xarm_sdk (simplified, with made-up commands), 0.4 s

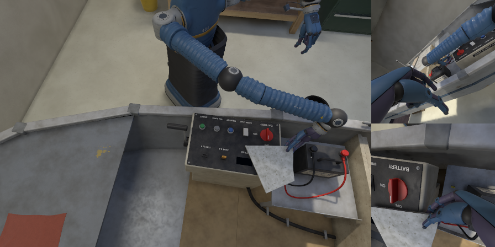R 973 -159 88, 8 -97 -25, -17 23 -96, 2, tips 15 34 144, 24 52 142, 6 51 142, -11 51 138. L 641 165 279, 16 -7 -98, -89 41 -18, 24, tips 16 -14 144, 15 -72 142, 6 -34 81, -9 -32 70. Camera 919 -710 1022, -34 23 -91, 59 81 -2
right.set_servo_cartesian([972.7, -159.2, 87.6, -104.5, -8.2, -173.0])
right.set_gripper_position(17)
right.move_thumb(15.3, 34.1, 144.5)
right.move_index(24.4, 51.9, 142.5)
right.move_middle(6.0, 50.9, 142.2)
right.move_ring(-10.9, 51.2, 137.9)
left.set_servo_cartesian([641.3, 165.1, 279.3, -169.9, 0.1, -114.8])
left.set_gripper_position(175)
left.move_thumb(16.3, -13.8, 144.3)
left.move_index(15.1, -71.7, 142.2)
left.move_middle(5.9, -33.8, 80.6)
left.move_ring(-8.7, -31.5, 70.3)

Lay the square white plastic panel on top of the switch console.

right.set_servo_cartesian([972.5, -158.8, 87.4, -104.6, -8.3, -173.2])
right.set_gripper_position(41)
right.move_thumb(14.5, 33.6, 144.5)
right.move_index(22.4, 55.3, 143.1)
right.move_middle(5.3, 53.0, 142.6)
right.move_ring(-10.9, 52.8, 137.3)
left.set_servo_cartesian([641.4, 165.1, 279.4, -169.9, 0.0, -114.9])
left.set_gripper_position(183)
left.move_thumb(15.3, -11.1, 143.5)
left.move_index(15.0, -71.8, 142.2)
left.move_middle(6.0, -34.3, 80.9)
left.move_ring(-8.7, -31.4, 69.8)
